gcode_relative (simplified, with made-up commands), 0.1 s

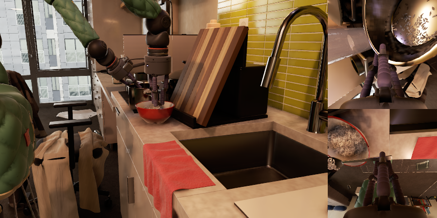R 579 -90 1016, 0 7 -100, 47 -88 -6, 20. L 588 286 1006, 70 22 -68, -34 -74 -58, 14. Camera 353 -933 1205, 27 93 -24, 96 -28 0

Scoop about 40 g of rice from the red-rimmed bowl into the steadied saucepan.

T1 G91 G1 X0.0 Y0.0 Z0.0 A0.0 B0.0 C0.0 S0.2
T2 G91 G1 X0.0 Y0.0 Z0.0 A0.0 B0.0 C0.0 S7.5
